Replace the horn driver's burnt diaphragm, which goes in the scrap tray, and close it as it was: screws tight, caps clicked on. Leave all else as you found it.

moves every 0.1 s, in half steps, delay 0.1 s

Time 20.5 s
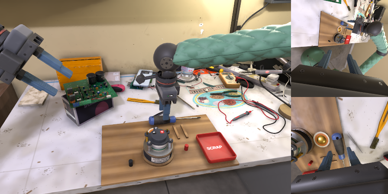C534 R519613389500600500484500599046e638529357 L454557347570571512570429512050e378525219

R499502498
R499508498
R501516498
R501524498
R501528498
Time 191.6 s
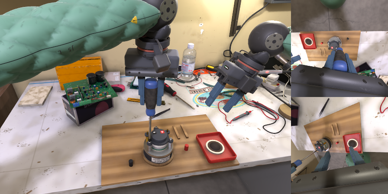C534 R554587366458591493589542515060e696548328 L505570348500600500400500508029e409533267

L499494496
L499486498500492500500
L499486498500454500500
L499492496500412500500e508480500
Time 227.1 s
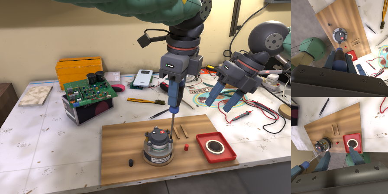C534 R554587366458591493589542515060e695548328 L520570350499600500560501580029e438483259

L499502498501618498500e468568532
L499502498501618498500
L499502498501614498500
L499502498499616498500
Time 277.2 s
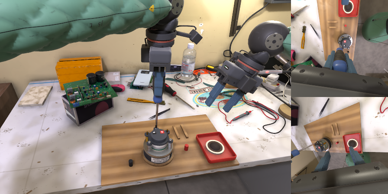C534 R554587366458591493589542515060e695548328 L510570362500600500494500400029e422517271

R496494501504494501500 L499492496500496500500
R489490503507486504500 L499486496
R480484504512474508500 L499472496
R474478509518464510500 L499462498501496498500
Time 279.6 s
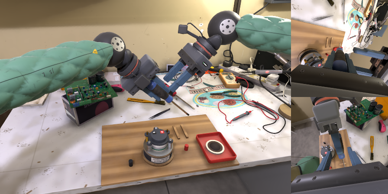C534 R519576379434574488483501599050e674544344 L516584378570571512570429512029e406543266

hold
hold
R493502496
R487510494
R479520492
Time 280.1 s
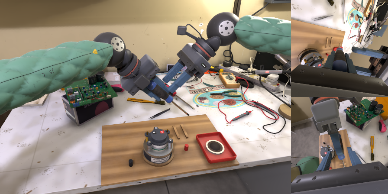C534 R518577379434574488483501599050e673544345 L516584378570571512570429512029e406543266

R473528492499500498500
R475524493
R483514493
hold
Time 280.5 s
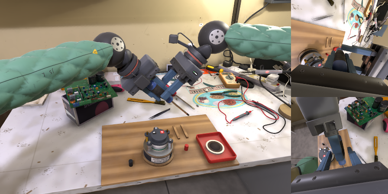C534 R513582378435575488483502599050e669544347 L516584378570571512570429512029e406543266

R499498496
R499496498500500500460
R499496498500500500460
R499496498500500500460
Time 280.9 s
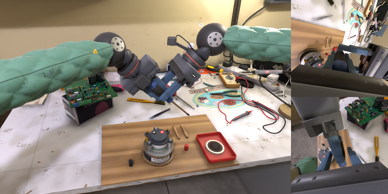C534 R512583377435575488483502599050e669545347 L516584378570571512570429512029e406543266

R499498498500500500460
R499496498500500500490
R501496498500500500490
R501496498500500500490
hold
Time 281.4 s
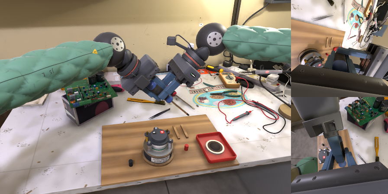C534 R512583377435575487483502599032e669545347 L516584378570571512570429512029e406543266

R499498498
hold
hold
hold
hold
L499496498500500500521
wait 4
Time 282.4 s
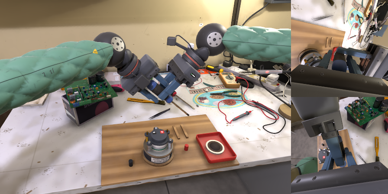C534 R512583378435575487483502599032e669545347 L516584378570571512570429512050e406543267

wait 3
L493488496
L481478494
L465462492
L449446489
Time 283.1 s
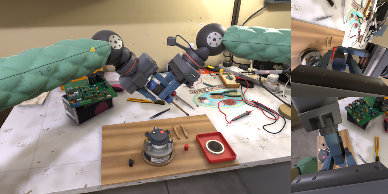C534 R512583378435575487483502599032e669545348 L514582378570571512570429512050e405542265

R501502498501500496500 L438432486
R503510503503500490500 L430430483e480480475
R504524507504500480500 L428440476
R507538512506500473500e459480519 L424448469
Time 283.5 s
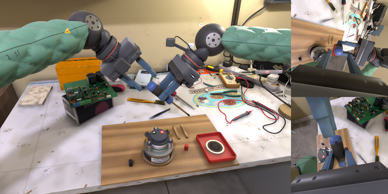C534 R512585378437577488483502599032e668544348 L501569375570571512570429512050e400538259

R508546515505502468500e449480523 L420464460
R509548517506502464500e443478525 L416474452
R509550517506500464500e438478525 L418480446
R511550518507500462500 L417484444
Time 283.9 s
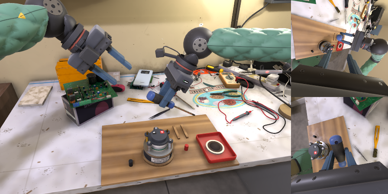C534 R514595382456590491484502599032e660539351 L484561367570571512570429512050e391535247

R513550519507500462500 L415484441
R511548518506500464500 L419486443
R512548516506500464500 L422486446e468510447
R510546515506500466500 L432488455e475510457
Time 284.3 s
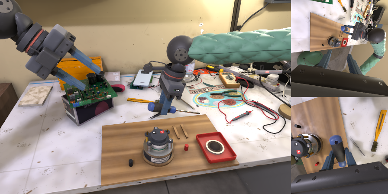C534 R517607386482598496484501599032e648535355 L466558355570571512570429512050e381537231

R507542511505500476500 L450488466e484506470
R505538506504500487500 L471492477e493510489
R504532501502500494500 L491494489e499510502
R502524499
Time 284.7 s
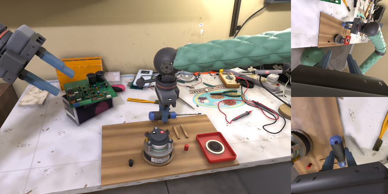C534 R518617389500600500484500599032e639534358 L455557347570571512570429512050e376537222

R501516498
R499508498
R499502498 L499498496
hold
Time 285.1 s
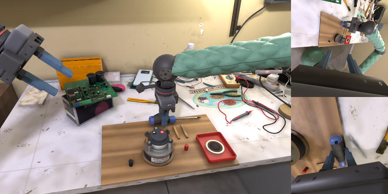C534 R518622389500600499484501599032e638536359 L455557347570571512570429512050e376537222

hold
hold
R499498498500500500514
hold
hold
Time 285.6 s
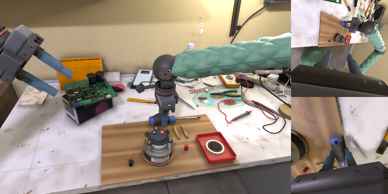C534 R518622389500600499484501599032e638536359 L455557347570571512570429512050e376537222

hold
R501498498
hold
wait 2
R501482498e484494504
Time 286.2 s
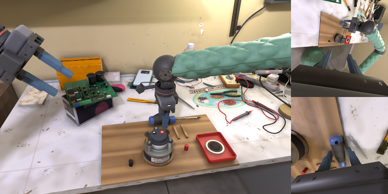C534 R518622389500600499484501599046e638536359 L455557347570571512570429512050e376537222

R501466498
R499452496
R499450496501500498479
R502464492
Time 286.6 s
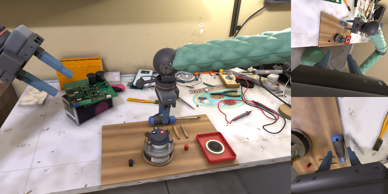C534 R518615389500600499484501599046e638534358 L455557347570571512570429512050e376537222

R507486483500500500500
R518502461e511502497
R531510438e525504493
R539514418e536510490
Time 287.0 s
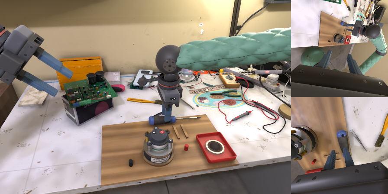C534 R521613383501600500484500599025e641532357 L455557347570571512570429512050e376537222

R542514408e543512488
R543508404e539510487
R540500416500500500500e533508487
R529498438e526506491
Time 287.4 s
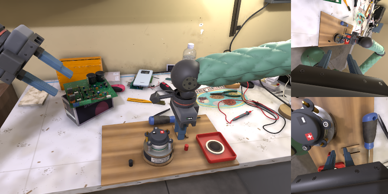C534 R531616364500600500484500599025e652533353 L455557347570571512570429512050e376537222

R516498459
R506498481
hold
R501496498
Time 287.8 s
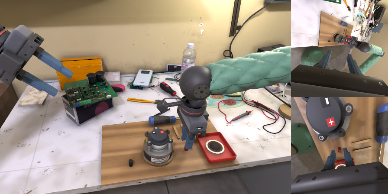C534 R534616357500600500484500599025e657534351 L455557347570571512570429512050e376537222

hold
hold
hold
hold
R499504498
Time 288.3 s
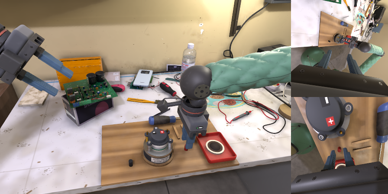C534 R534616357500600500484500599025e658534351 L455557347570571512570429512050e376537222

R501510496
R501512496
R501510496
R501504496
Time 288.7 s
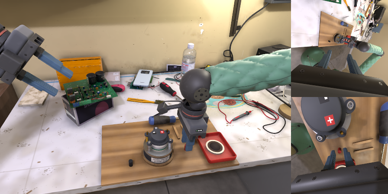C534 R535619357500600500484500599025e658535351 L455557347570571512570429512050e376537222

hold
hold
R501496498500498500475
hold
hold
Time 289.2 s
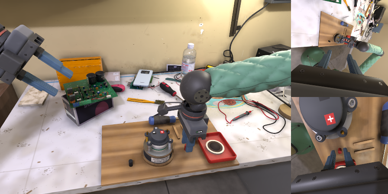C534 R535619357500600500484500599020e658536351 L455557347570571512570429512050e376537222

hold
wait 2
R499482498
R499464498
R499438498e497478497
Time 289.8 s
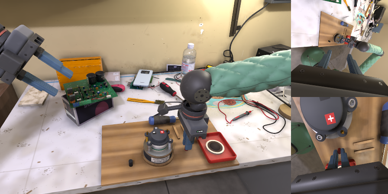C534 R535618357500600500483500599010e658535351 L455557347570571512570429512050e376537222

R497416497e495468494
R485412500e484466499
R468426501e464468508
R444452506e435472520
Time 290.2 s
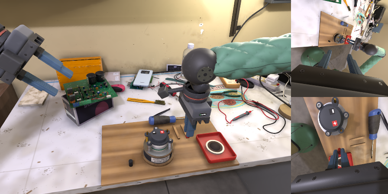C534 R534603357500600500483500599010e658529349 L455557347570571512570429512050e376537222

R428478510e419478528
R438498506
R460506503
R482506499
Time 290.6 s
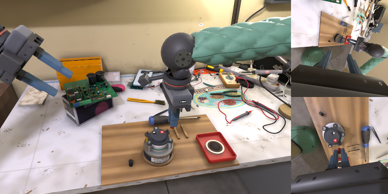C534 R521597359501600500483501599010e645524353 L454557347570571512570429512050e376537222

hold
hold
hold
hold
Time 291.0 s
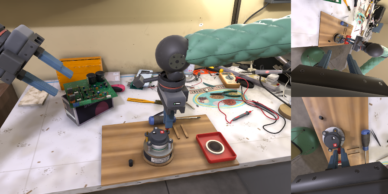C534 R518598359500600500483500599010e643524354 L455557347570571512570429512050e376537222

hold
hold
R501504498
R502510499
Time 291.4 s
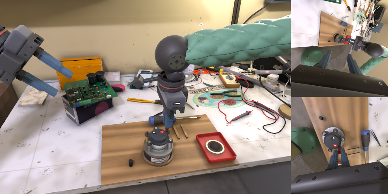C534 R518598359500600500483500599010e643524354 L454557347570571512570429512050e376537222

R502514499
R501518498
R501514498
R501510498
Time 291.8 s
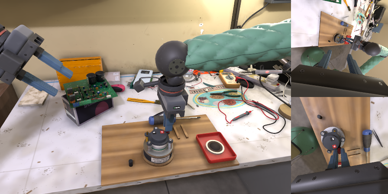C534 R519601359500600500483500599010e643525354 L455557347570571512570429512050e376537222

hold
hold
hold
R499502498
R499494498
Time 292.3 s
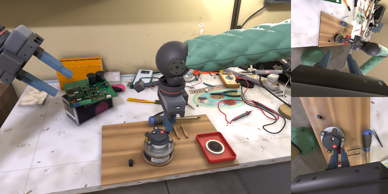C534 R519601359500600500483500599010e643526354 L455557347570571512570429512050e376537222

hold
hold
hold
hold
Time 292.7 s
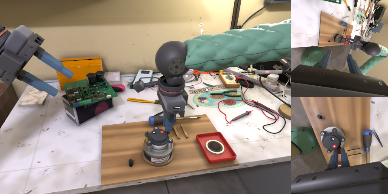C534 R519601359501600500483501599010e643526354 L455557347570571512570429512050e376537222

R499492498500500500516
Re489496503
hold
hold
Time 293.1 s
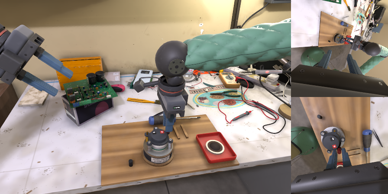C534 R518601359500600500483500599026e643525354 L455557347570571512570429512050e376537222

R501498498
hold
hold
hold
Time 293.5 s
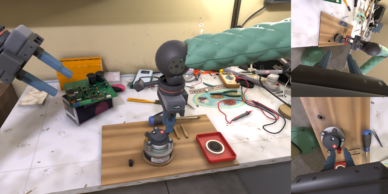C534 R518601359500600500483500599026e643525354 L455557347570571512570429512050e376537222

R499484498
R499474498
R493476494
R484486489
R465492477
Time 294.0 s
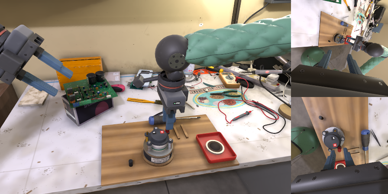C534 R518597359500600500483500599026e643524354 L455557347570571512570429512050e376537222

R444496465e435486516
R424496452e411480517
R415498448e401486518
R419504451e405496518
